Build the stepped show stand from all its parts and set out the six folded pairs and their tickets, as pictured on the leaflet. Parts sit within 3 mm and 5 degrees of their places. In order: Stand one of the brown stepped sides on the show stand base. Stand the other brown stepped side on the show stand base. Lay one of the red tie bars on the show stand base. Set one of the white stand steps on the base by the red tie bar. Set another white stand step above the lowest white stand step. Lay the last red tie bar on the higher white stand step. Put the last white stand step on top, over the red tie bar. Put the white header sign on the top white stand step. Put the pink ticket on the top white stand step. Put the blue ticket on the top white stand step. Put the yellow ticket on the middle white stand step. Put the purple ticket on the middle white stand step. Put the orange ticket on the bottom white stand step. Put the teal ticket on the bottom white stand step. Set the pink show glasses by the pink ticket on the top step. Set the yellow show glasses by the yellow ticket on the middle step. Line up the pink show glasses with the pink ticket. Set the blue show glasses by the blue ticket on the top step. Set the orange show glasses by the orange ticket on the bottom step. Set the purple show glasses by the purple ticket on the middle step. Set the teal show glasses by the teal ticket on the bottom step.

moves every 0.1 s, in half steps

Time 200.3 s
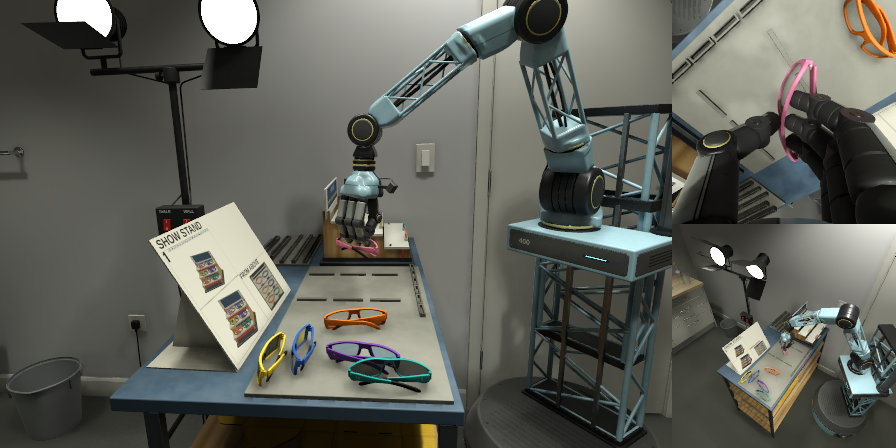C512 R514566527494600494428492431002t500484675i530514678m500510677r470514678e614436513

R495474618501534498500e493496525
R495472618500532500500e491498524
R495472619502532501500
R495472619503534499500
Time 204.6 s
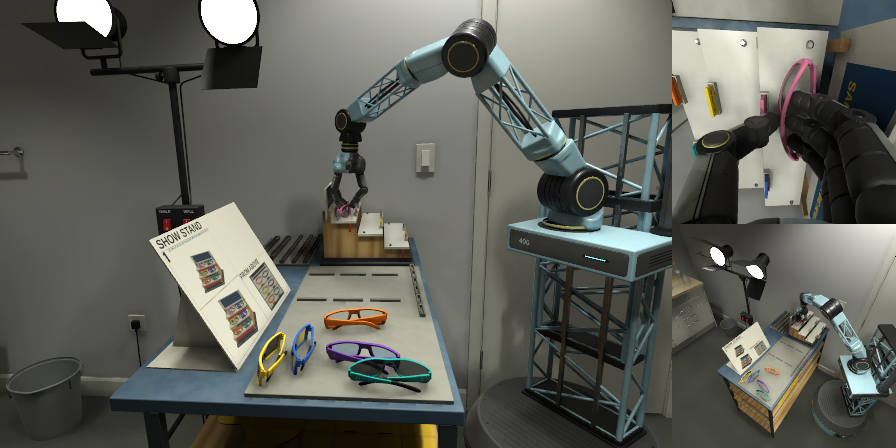C512 R508559617494600501401494512005t500482676i530514677m500511677r470515678e586449537

R502478501t500499500
R503456499
R502440494
R498434487498496499500
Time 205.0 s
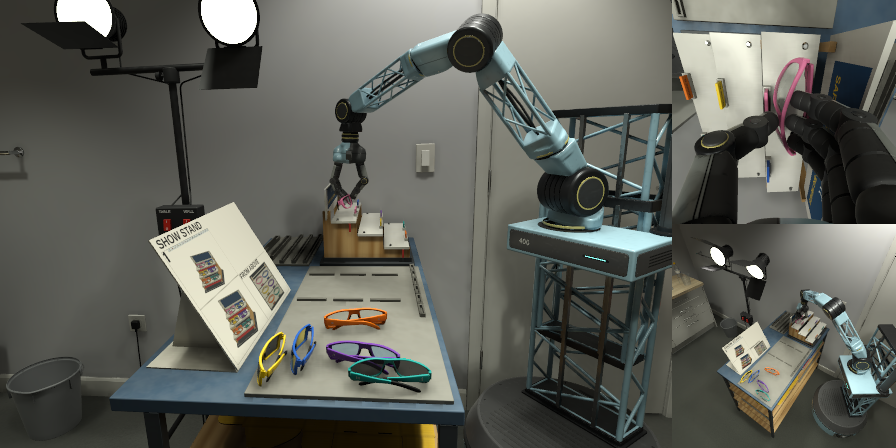C512 R509549616494600501401494511007t500481676i530515678m500511677r470516678e590446537

R492430463498486499500
R485430437500474500500e536476477
R479454407500458500500m500503500
R474488386500446500500i500501501m500504501
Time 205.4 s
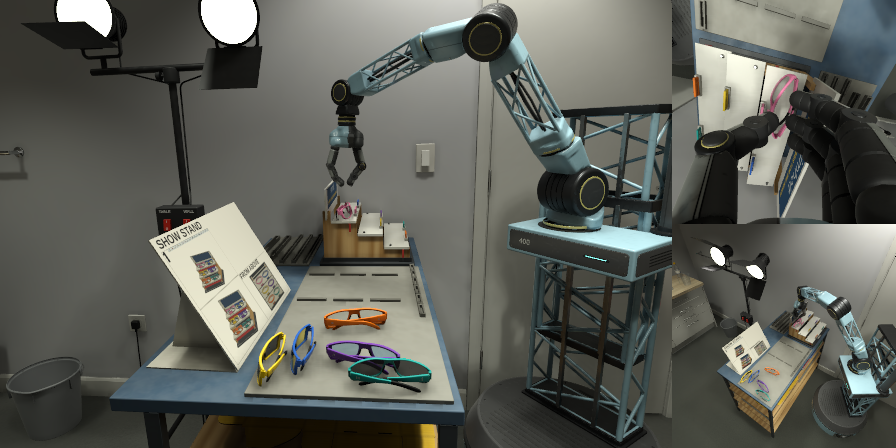C512 R505537600494600499401494487008t500482676i530515677m500513677r470516678e598441533

R473512382500440500500m500504501
R474518380500438500500i500501500
R471524381500438500500e509498476
R471526383498438499500m500501500e503504475
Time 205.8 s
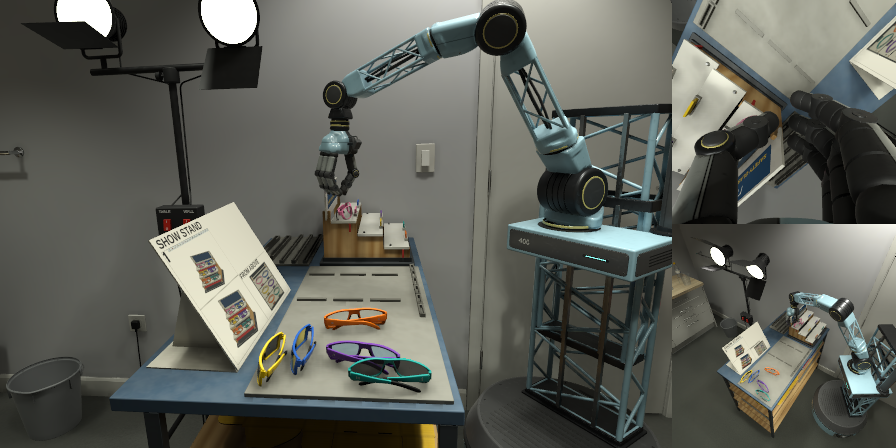C512 R499542574495600497418494443010t500482676i530516678m500515678r470516678e602439528

R471528381497438501500r500501500e499506480
R472528383497438501500e496506482
R473526382497438501500e490510479
R473528382498438499500
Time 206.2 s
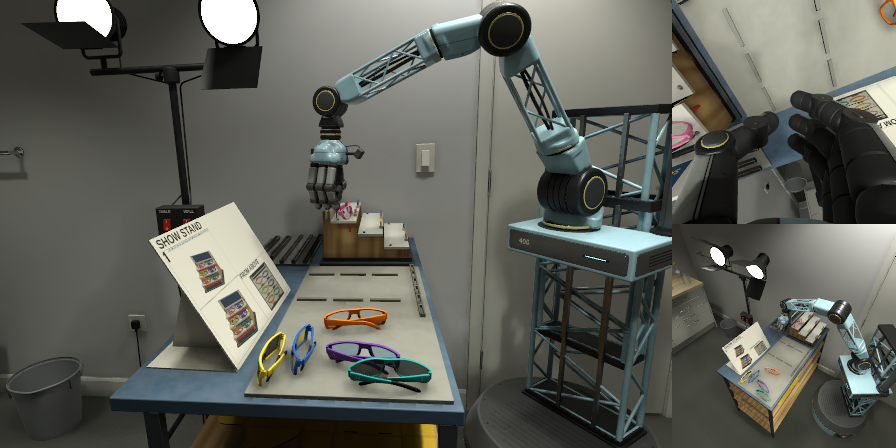C512 R493548547497600494454493412011t500482676i530516678m500516678r470517678e601441523

R473530382498438499500
R472528383497438501500
R472528383497440501500
R473528382499440502500
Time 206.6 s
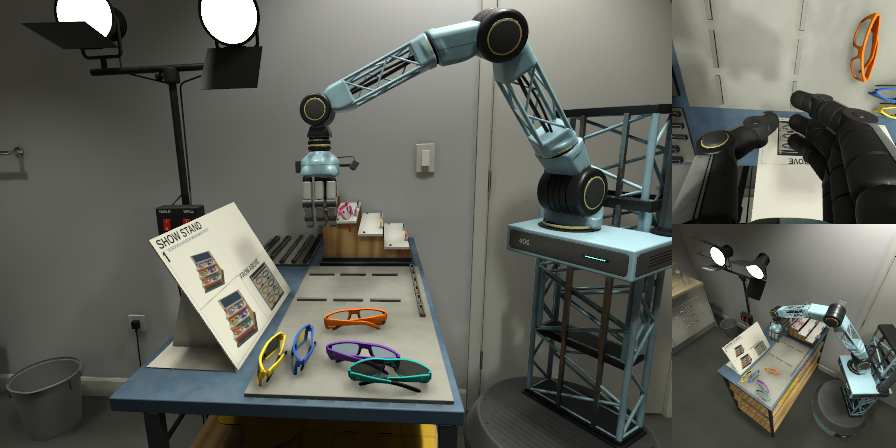C512 R487554522500600493499493400011t500482676i530516678m500516678r470517678e596445518

R471528381499438502500e470532466
R471526381497438501500e466536464
R473528382498438499500
R472528383498438499500
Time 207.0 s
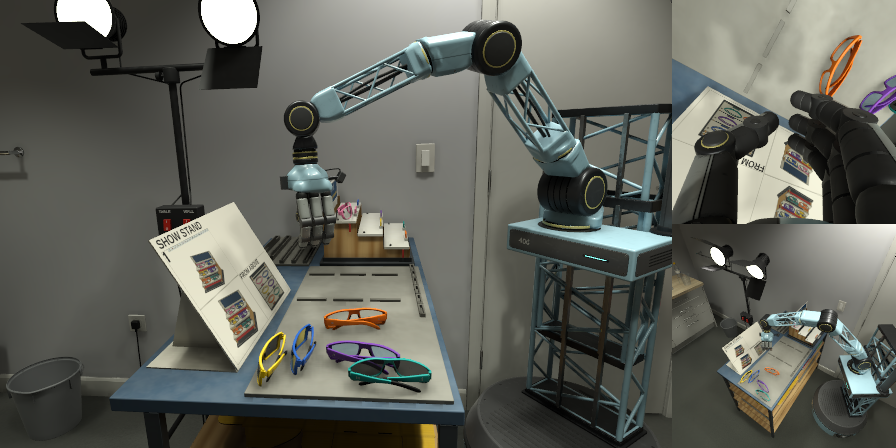C512 R481560495504600494546492411011t500482676i530516678m500516678r470517678e589453511

R472528383497438501500
R473528382497440501500
R473528382497440501500
R471530383498438499500e456576456
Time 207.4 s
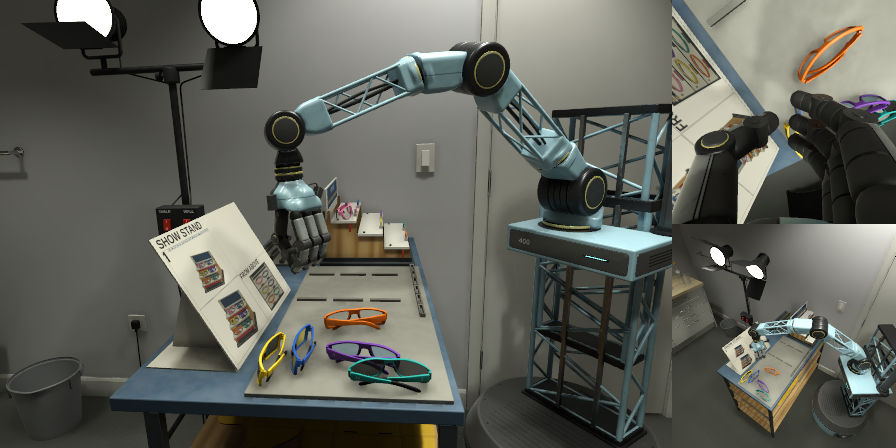C512 R475566469507600495581492442011t500482676i530516678m500516678r470517678e579466503

R472532385498440499500
R475534389499444502500
R479530407497454501500
R484528426497462501500
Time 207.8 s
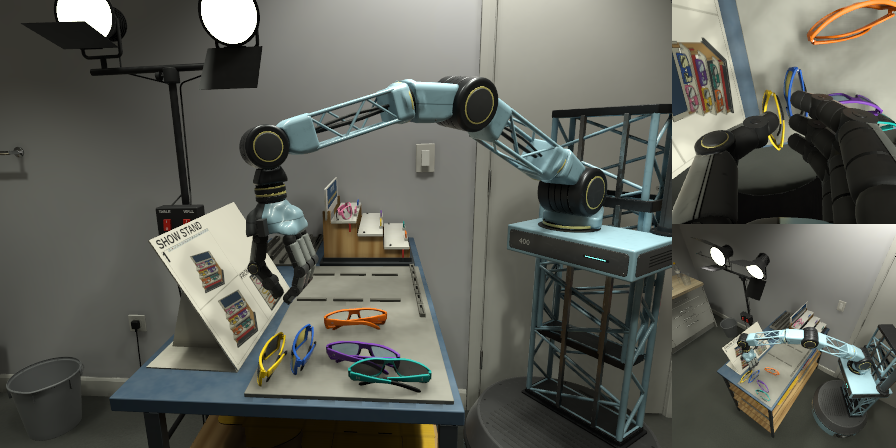C512 R470573447509600498597491478011t500482676i530516678m500516678r470517678e570485494

R486530446497472501500
R491528461500482500500
R495518479500492500500
hold
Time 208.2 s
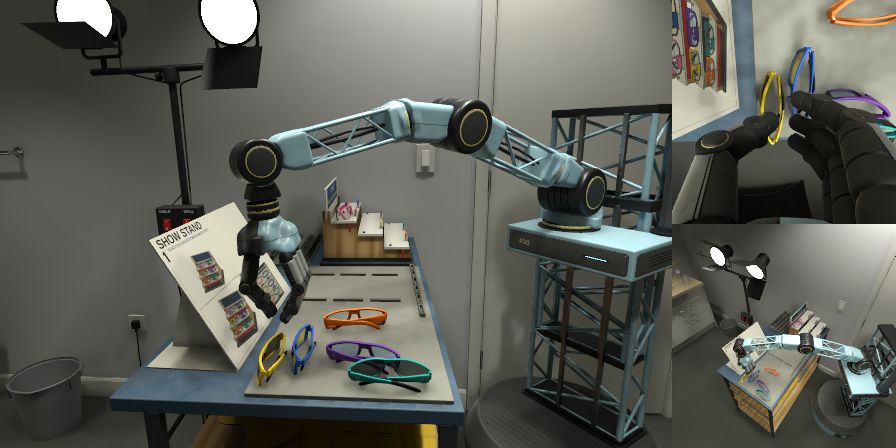C512 R468578440509600499599491490011t500482676i530516678m500516678r470517678e566497490

hold
hold
B501500500
B509500500
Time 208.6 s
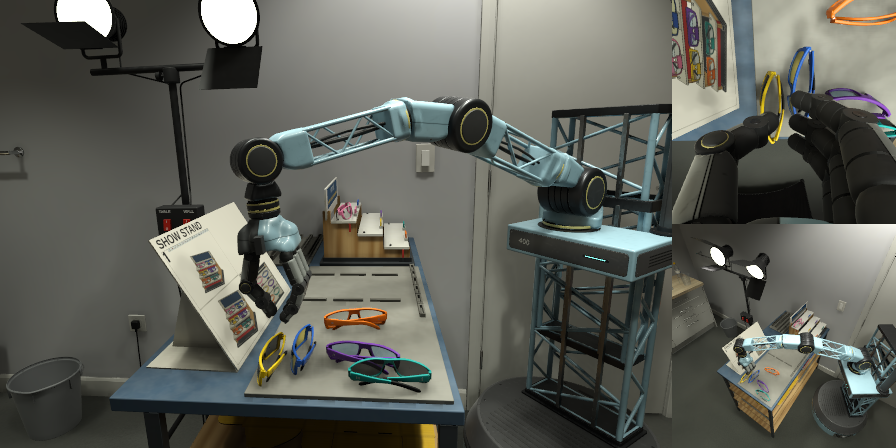C512 R468578440509600499599491489011t500482676i530516678m500516678r470517678e566496490

B520500500
B527500500
B522500499
hold
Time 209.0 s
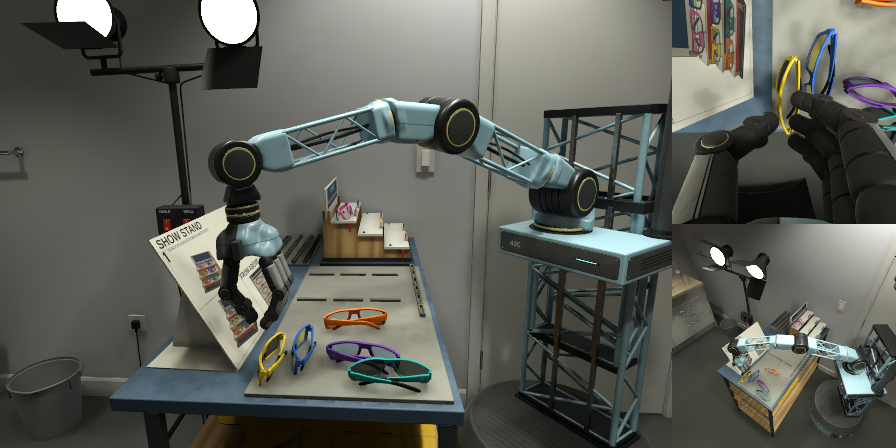C512 R460578435509600499599491489011t500482676i530516678m500516678r470517678e558496485

hold
hold
hold
hold
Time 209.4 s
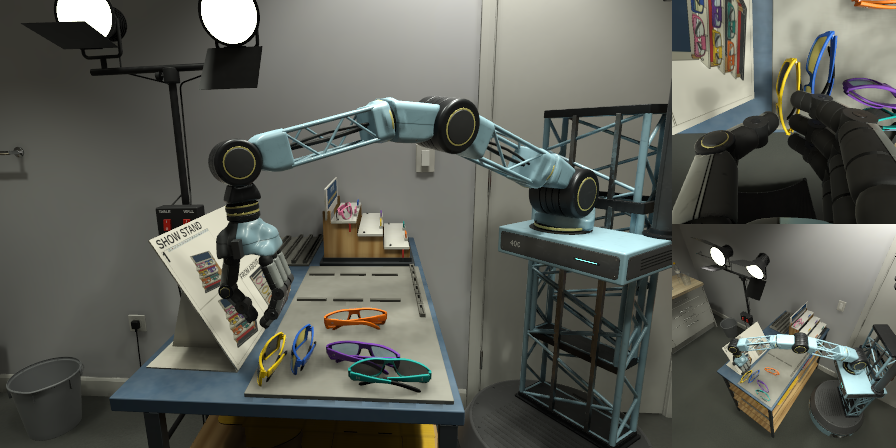C512 R460578435509600499599491489011t500482676i530516678m500516678r470517678e558496485

hold
hold
hold
R500496500
R503500499
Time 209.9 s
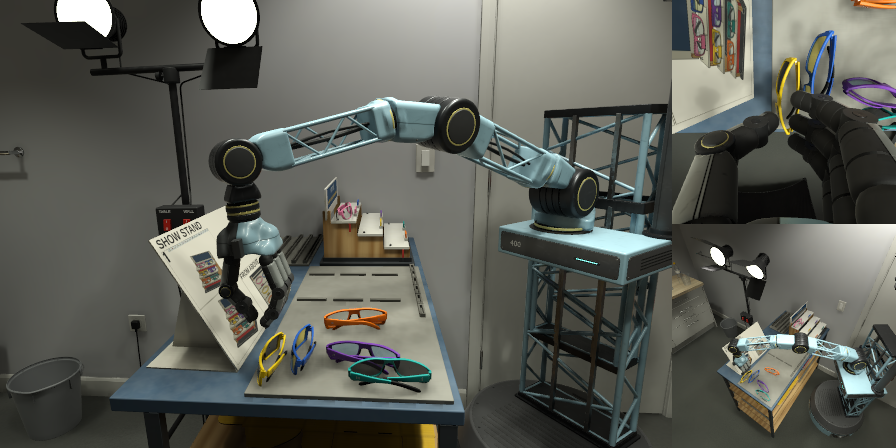C512 R460578435509600499599491489011t500482676i530516678m500516678r470517678e558496485

R503526499
R503552499499500502500
R501554498
R501538498
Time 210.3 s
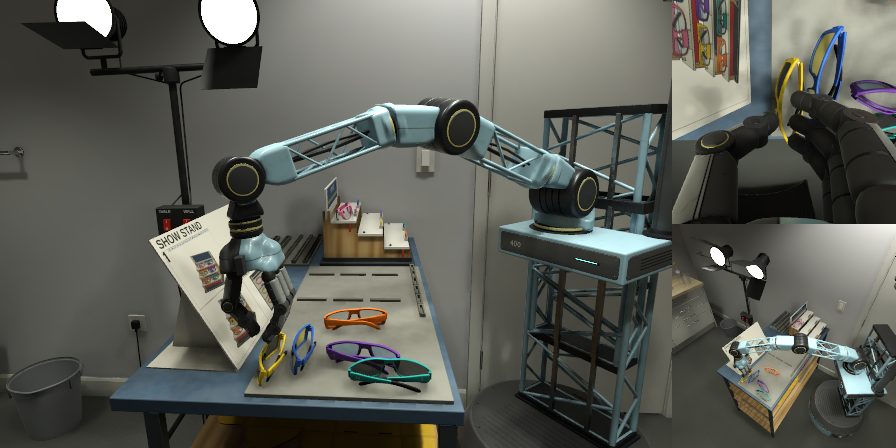C512 R461586435508600499599492489011t500482676i530516678m500516678r470517678e558497484

R500518500
R499506502
hold
hold
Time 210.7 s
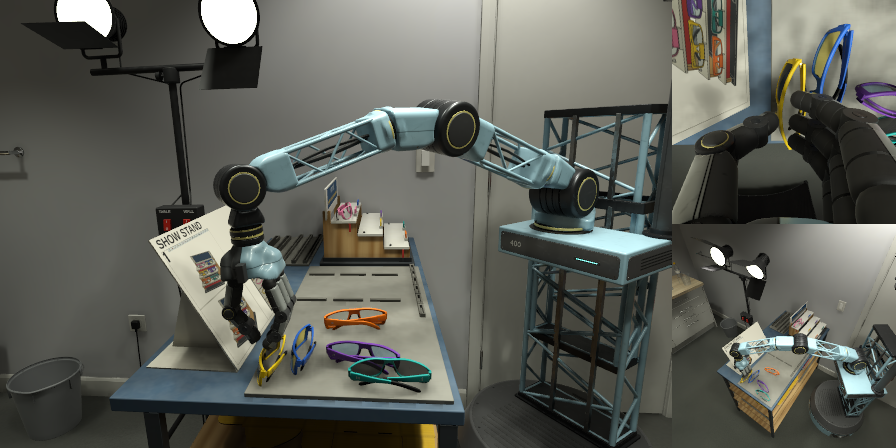C512 R460589435508600499599492489011t500482676i530516678m500516678r470517678e557498484

hold
hold
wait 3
R499514502
R499528502
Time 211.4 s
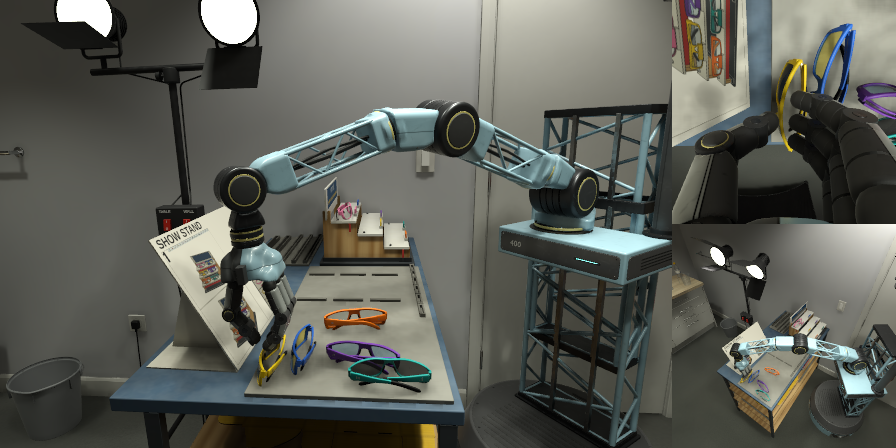C512 R460591435508600499599492489011t500482676i530516678m500516678r470517678e557498484

R500536500
R500532500
R500520500500502500500
hold
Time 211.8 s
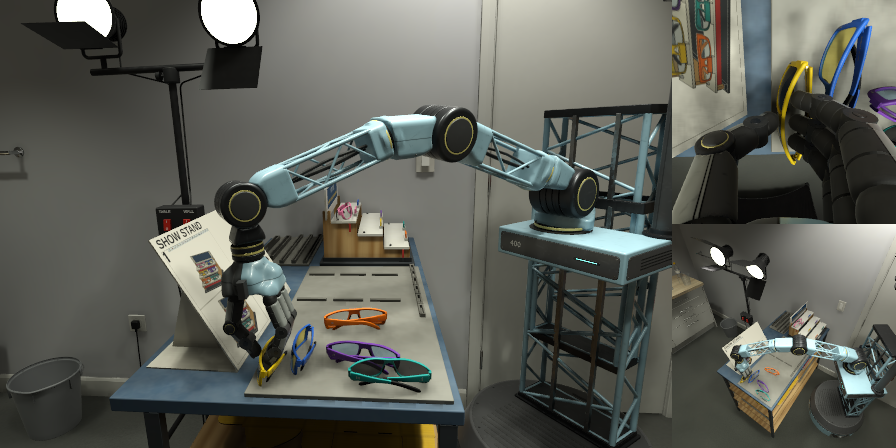C512 R460596435508600499599492488011t500482676i530516678m500516678r470517678e556501484

hold
Rt500502500i500499500m500499500r500498500
Rt500505500i500496500m500495500r500495500
Rt500505500r500495500
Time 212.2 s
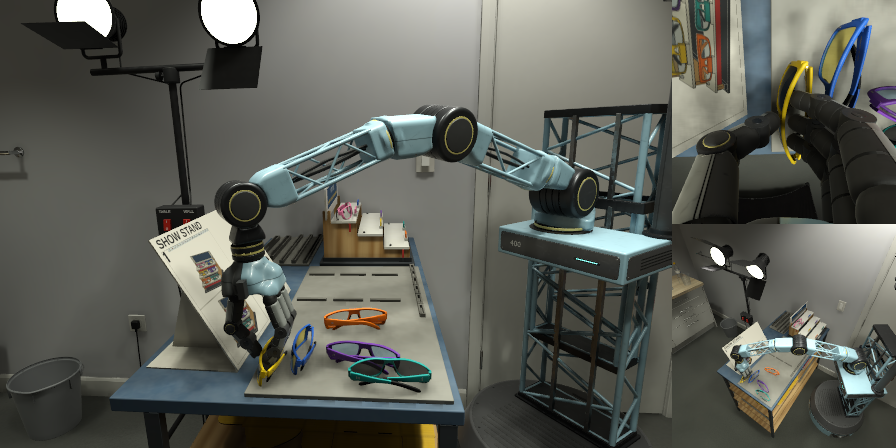C512 R460596435508600498599492488006t500484676i530514678m500514678r470514678e556501484

Rt500505500i500496500m500495500r500495500
Rt500500499i500501500m500495500r500500499
Ri500501500m500495500r500500499
Rt500505498i500498499m500500499r500497499
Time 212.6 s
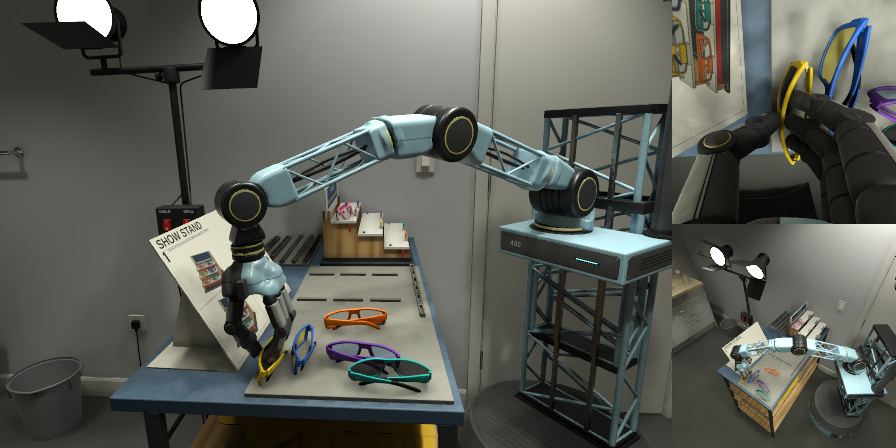C512 R460596435508600498599492488003t500483676i530514678m500510679r470513678e556501484

Rt500509497i500496499m500499499r500495499
R500496500t500511497i500495499r500495499
R500482500m500497499
R500466500i500495498
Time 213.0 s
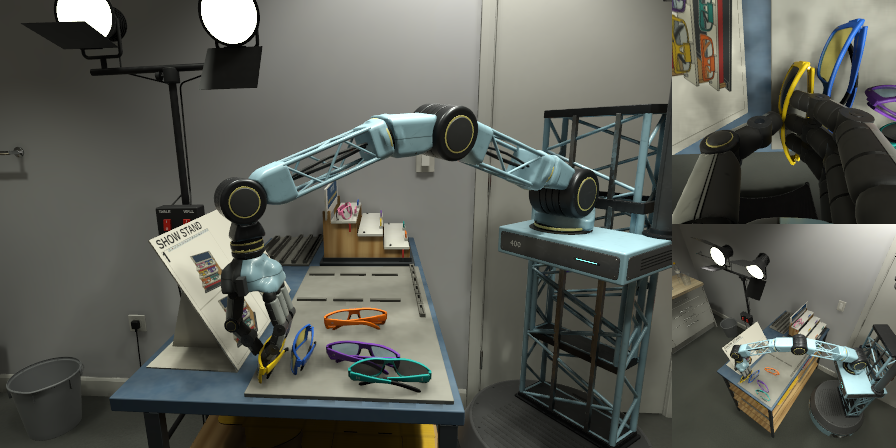C512 R460594435508600498599492488001t500486676i530514678m500511678r470513678e557500484

R502458501t500508497m500496498r500495498
R500462500
R500478500
R499492502
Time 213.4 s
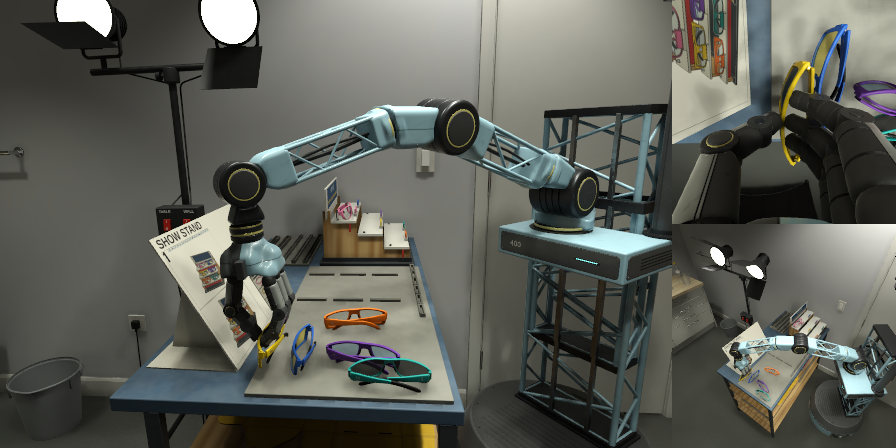C512 R460587435508600498599492488001t500486676i530513678m500510678r470512678e557497485

hold
R500500500
hold
hold
hold
R500500500
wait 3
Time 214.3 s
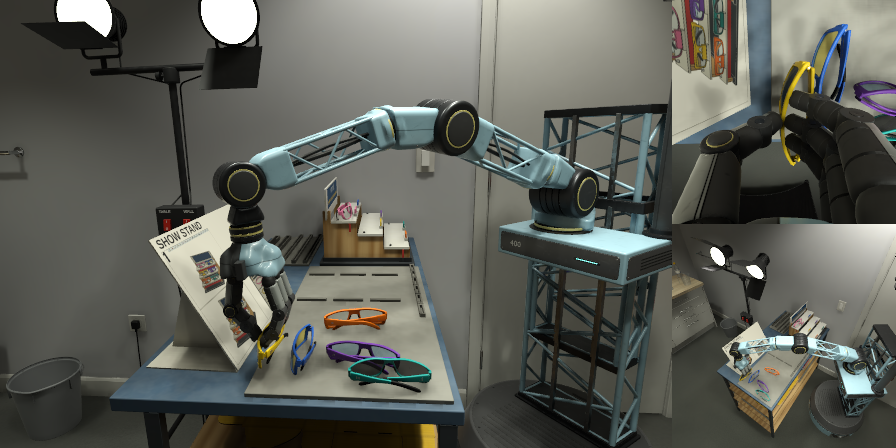C512 R460587435508600498599492488001t500486676i530513678m500510678r470512678e557498485

R508484520500508500500
R516470542500518500500
R528462570500532500500e536412524
R535468585500542500500e545404529
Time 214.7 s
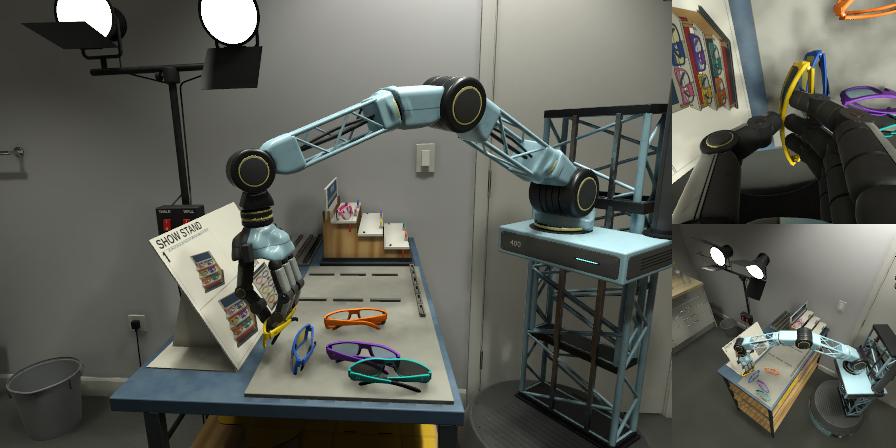C512 R465582446507600497595492471001t500486676i530513678m500510678r470512678e562486488

R541470598500548500500e548402537
R543470609502554501500e551408540
R545470615503558499500e551416540
R547474615501558498500e550426538
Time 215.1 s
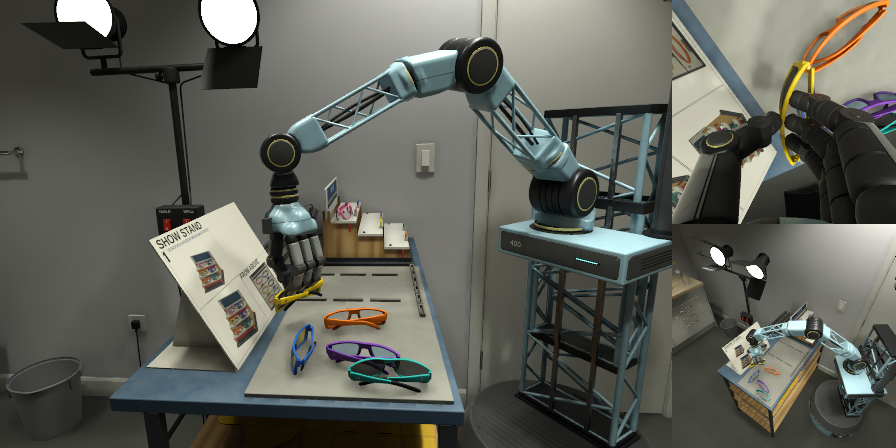C512 R474576470505600494575492435001t500486676i530513678m500510678r470512678e573465497

R545474616501558498500
R545474616503558499500
R545474615503558499500
R547476615503558499500
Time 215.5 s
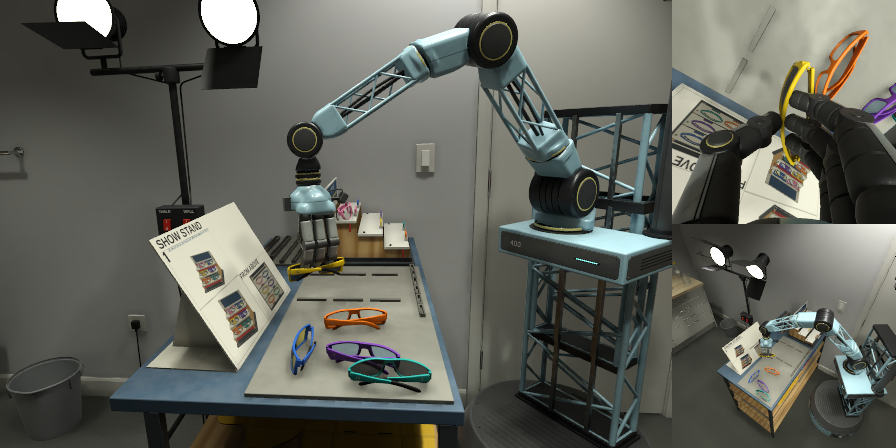C512 R484570495502600493539492408001t500486676i530513678m500510678r470512678e584451506

R545476615503558499500
R546476613501558498500e544462527
R546474613501558498500e542466524
R546474613503558499500e540468525
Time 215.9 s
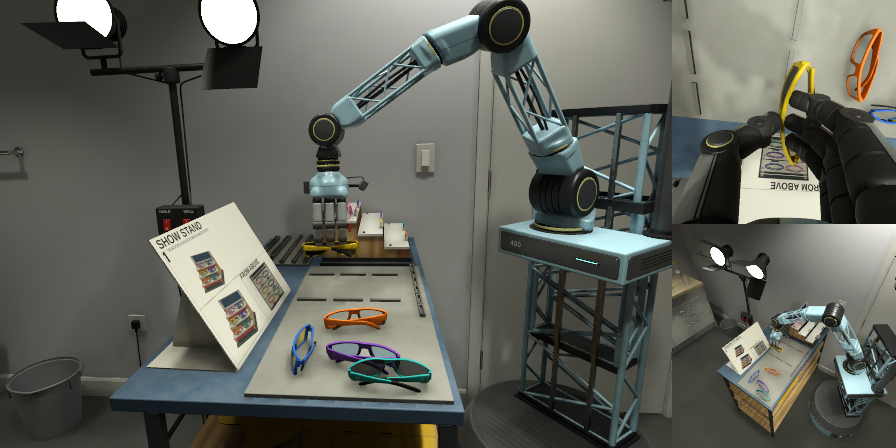C512 R494565520499600492495492400001t500486676i530513678m500510678r470512678e594441513

R545474616503558499500e536472528
R545476615501558498500e533474527
R546476613501558498500
R546476613503558499500
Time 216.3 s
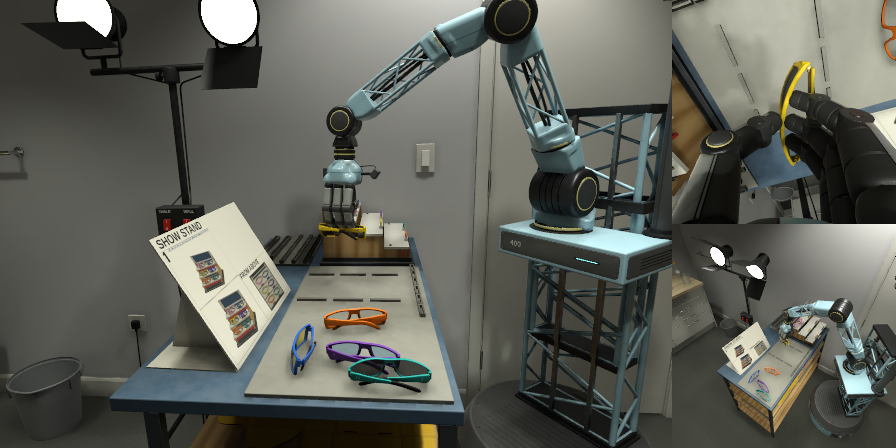C512 R504560546496600493452492412001t500486676i530513678m500510678r470512678e602435520

R545476615503558499500m500498499r500494498
R543476614501558498500
R545476615501558498500
R545476615503558497500e513494516
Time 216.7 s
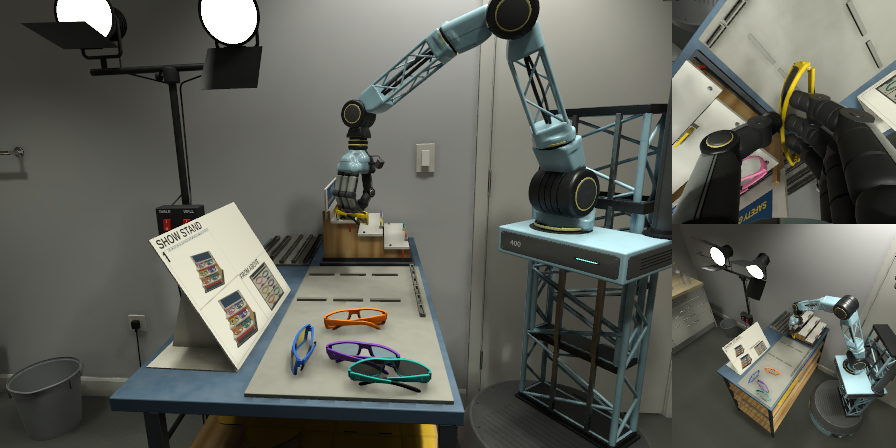C512 R514555571495600495419493442001t500486676i530513678m500510678r470512678e608431526

R546478613503556499500e506498513
R544482612501556498500
R545488615501556498500
R544500612503556499500
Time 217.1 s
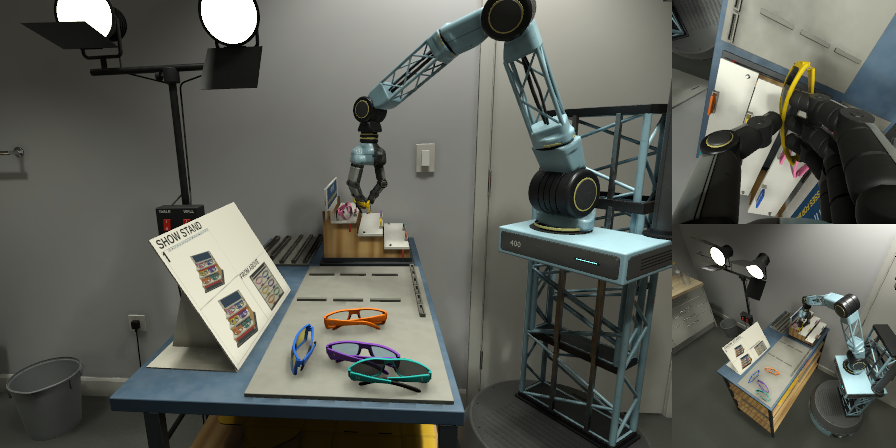C512 R524552596494600498402494482001t500486676i530513678m500510678r470512678e608431530

R540516600503548499500
R534530587501540498500
R525542565501528498500e453522511
R517544540502514501500e461520507
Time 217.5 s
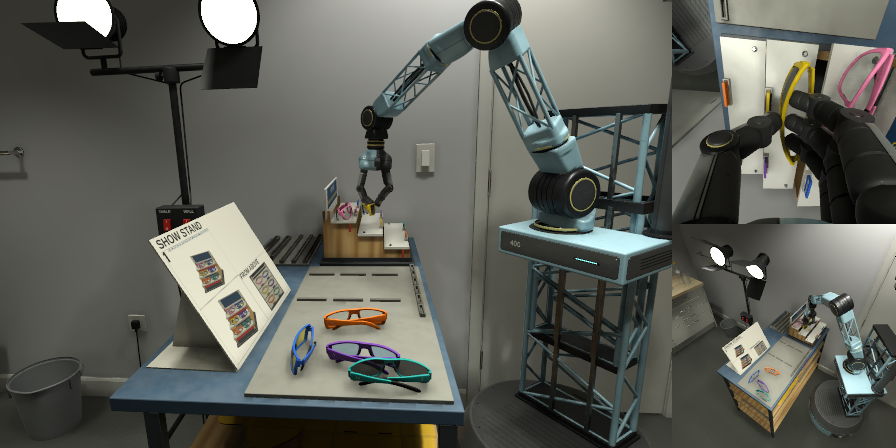C512 R531559613495600499400495508001t500486676i530513678m500510678r470512678e600434534

R508532518502506501500
hold
hold
hold
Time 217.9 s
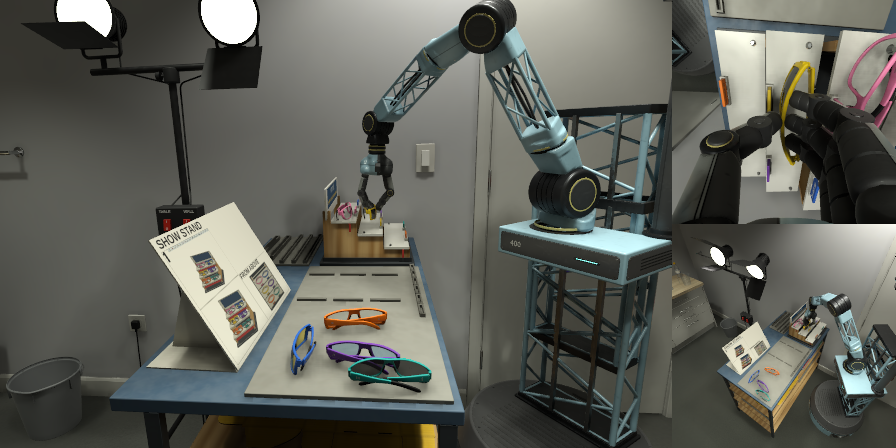C512 R532562615494600500401494510001t500486676i530513678m500510678r470512678e596436534

hold
hold
R498514499
R496528499
R494532498
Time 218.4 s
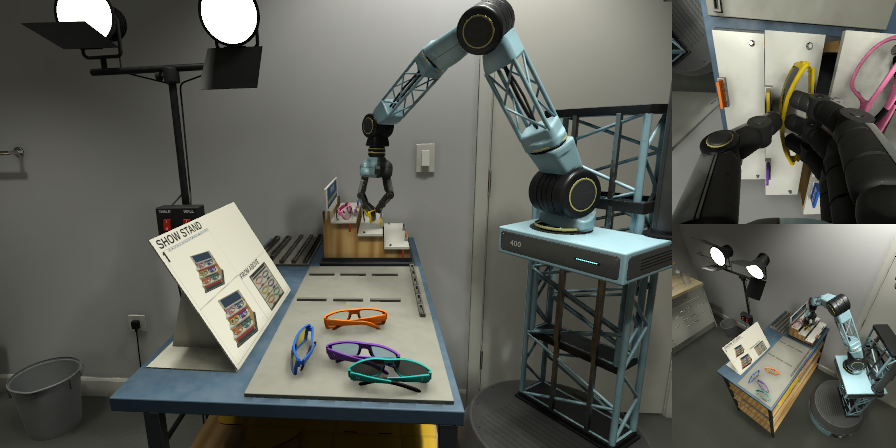C512 R531565614494600500401495510001t500486676i530513678m500510678r470512678e595437535

R496528499
R501526498
R500522500
R500510500
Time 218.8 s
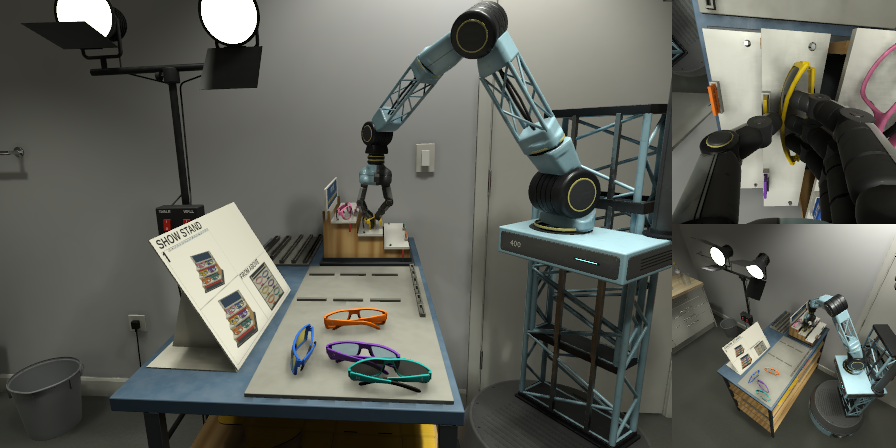C512 R531571614495600500401495510001t500486676i530513678m500510678r470512678e591439535

hold
hold
hold
Rt500504499i500497500m500499500r500497499
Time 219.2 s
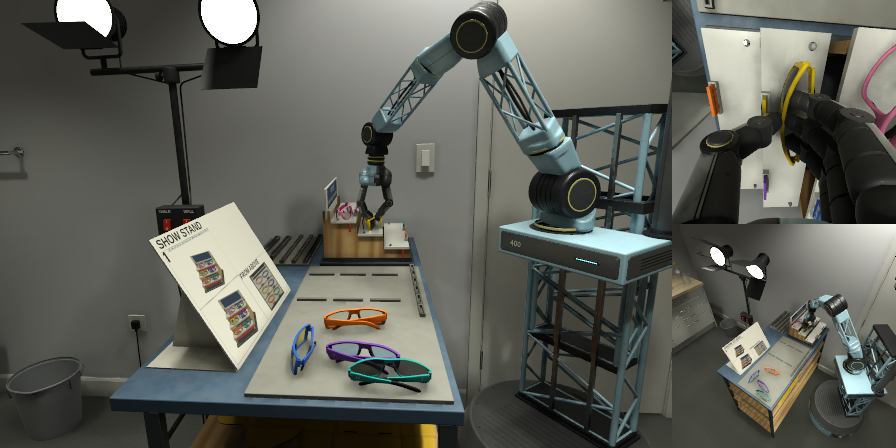C512 R531571614494600500401494510001t500486676i530514678m500510678r470512678e591439535

Rt500501500i500499500m500499500r500499500
Rt500499500i500501500m500501500r500501500
hold
R500502500t500499500i500501500m500502500r500501500
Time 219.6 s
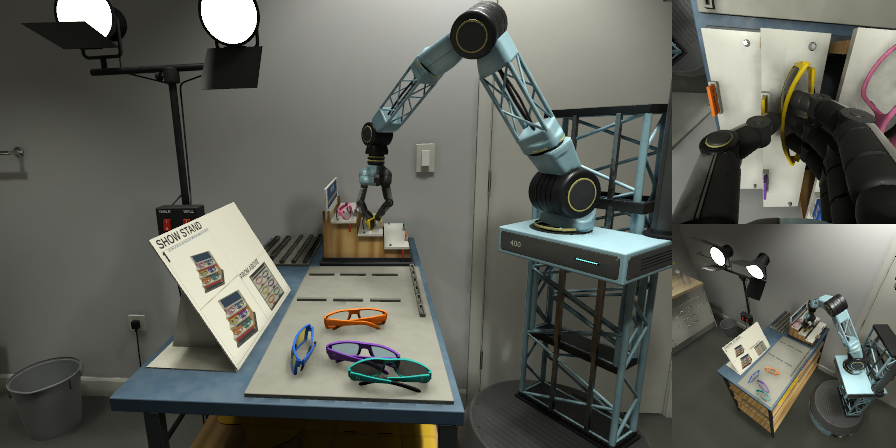C512 R531571614494600500401494510004t500484677i530515678m500511678r470513678e591439535

Rt500499500i500501500r500502500
Rt500497500i500503500m500503500r500503500
Rt500496499i500504499
Rt500498500r500501500
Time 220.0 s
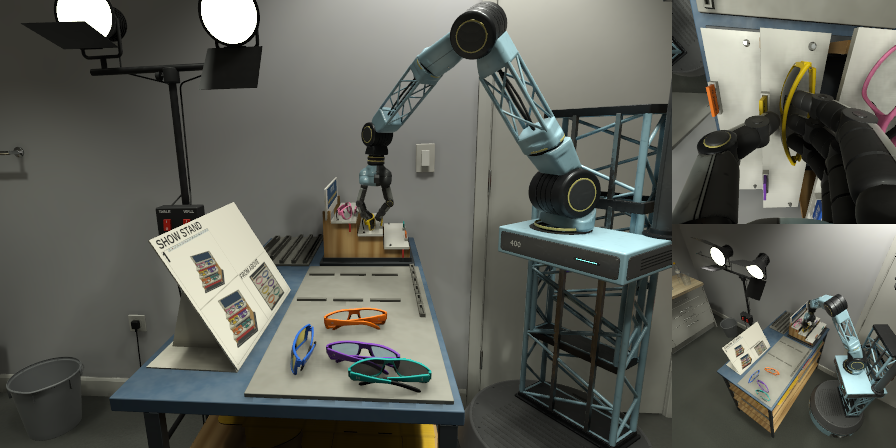C512 R531571614494600500401494510008t500482676i530517678m500514678r470516678e591439535

Rt500499500i500501500
R502488501t500499500i500498500
R503470499m500501500
R501454498
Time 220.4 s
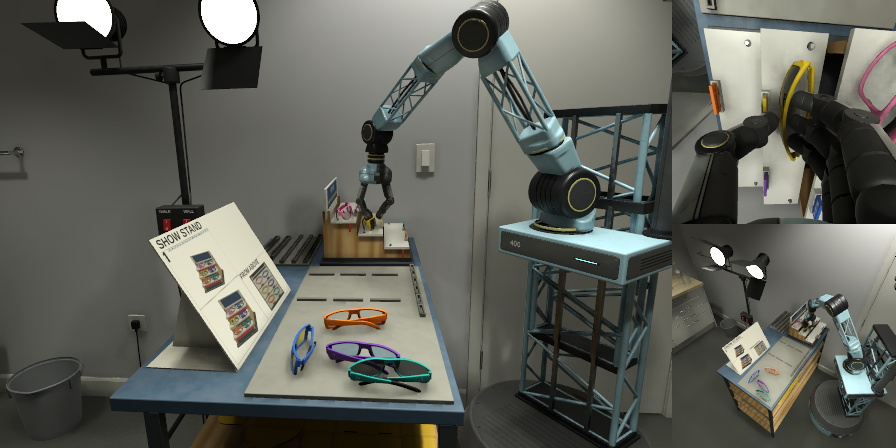C512 R531568614494600500401494510010t500481676i530517678m500515678r470516678e593438535

R496446499
R478442496m500501500r500501500e514492486
R448438490502502501500
R427448484501502503500
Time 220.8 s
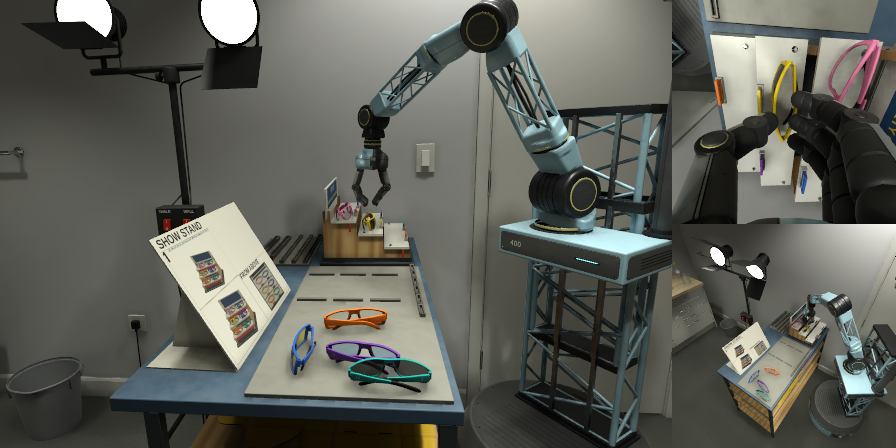C512 R525555613494600501401494510012t500481676i530517678m500516678r470516678e597436533

R419460483501504503500
R430480487501504503500
R449506488
R472516494499500502500
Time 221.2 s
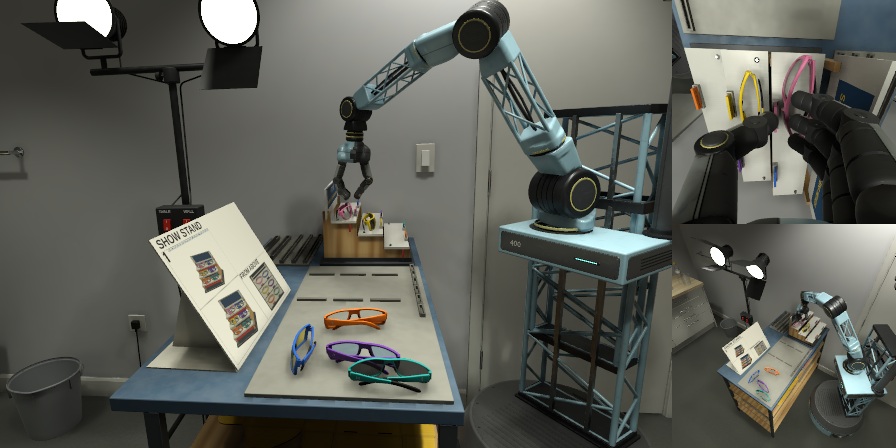C512 R511551610493600502401493512012t500481676i530517678m500516678r470517678e591440531

hold
R498502499
R502498501499500502500
hold
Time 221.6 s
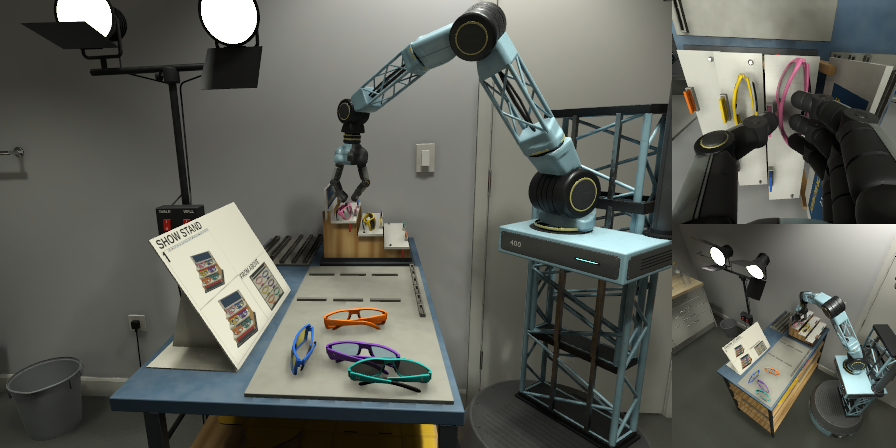C512 R509552609492600501401492512012t500481676i530517678m500516678r470517678e590441531

R502508501
R500522500499502502500e489508494
R500530500
R501532498
